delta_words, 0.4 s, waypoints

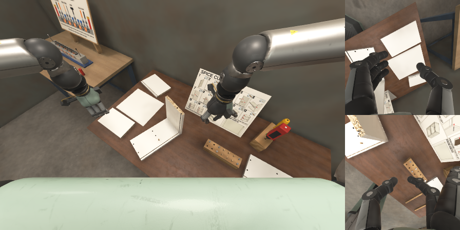R 171 473 278, -1 100 1, 94 0 34, 21, tips 0 -20 145, 23 101 131, 0 19 147, -23 102 129. L -356 496 370, -8 97 23, -44 -24 87, 64, tips 0 41 145, 23 -40 147, 0 -40 147, -23 -39 147. Base. Head 0 57. Camera 773, 0 84 54, 100 0 0

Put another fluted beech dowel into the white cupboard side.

R right 108 down 13 near 14 cw 7 open 1t500499500i500502498m500500500r500500500 L right 0 close 1i500500500m500500500r500500500 B500500500
